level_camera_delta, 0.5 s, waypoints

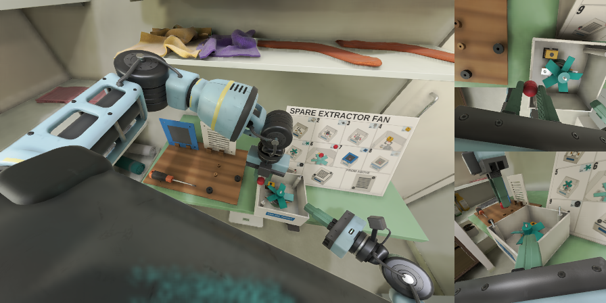R 255 468 185, -58 25 78, 80 0 60, 0. L 114 435 269, -1 100 -1, 93 0 -38, 24. Base. Camera 1418, 0 74 67, 100 0 0

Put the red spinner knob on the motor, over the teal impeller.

R501504500499500499500 L578523487500480500476 B500500500
